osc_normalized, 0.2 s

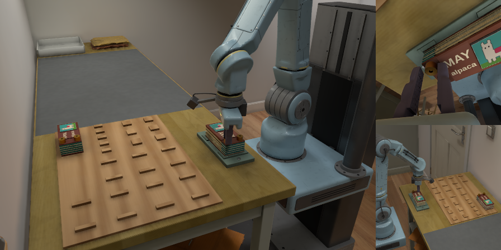R 341 110 847, 0 0 -100, -35 -94 0, 22. Camera 714 749 1247, -34 -83 -45, -92 38 -1

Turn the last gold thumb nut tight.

[0.009, 0.002, 0.000, -0.001, 0.001, 0.297, 0.99]
